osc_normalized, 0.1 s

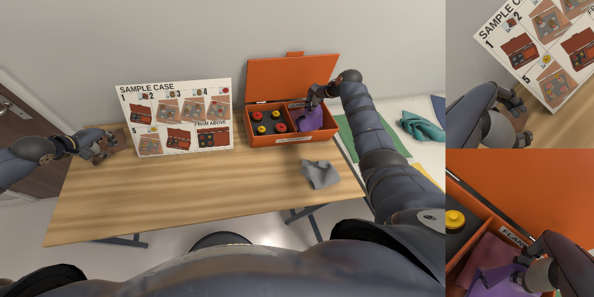R 628 -476 946, -14 0 -99, 99 0 -14, 0, tips 14 37 126, 23 50 125, 6 51 127, -10 43 56, -22 42 51. L 499 349 993, 9 -3 -100, -96 27 -9, 29, tips 15 -25 125, 24 -68 125, 6 -68 125, -10 -40 66, -21 -39 59. Base. Head -8 58. Camera 119 -9 1525, 52 -7 -85, -14 -99 0

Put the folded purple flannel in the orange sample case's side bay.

[0.029, 0.012, -0.032, -0.005, -0.092, 0.000, 1.00, 0.000, 0.000, 0.000, 0.000, 0.000, 0.000, 0.000, 0.000, 0.000, 0.000, 0.000, 0.000, 0.000, 0.000, 0.000, 0.000, 0.000, 0.000, 0.000, 0.000, 0.000, 0.40, 0.000, 0.000, 0.000, 0.000, 0.000, 0.000, 0.000, 0.000, 0.000, 0.000, 0.000, 0.000, 0.000, 0.000, 0.000, 0.000, 0.000, 0.000, 0.000, 0.000]
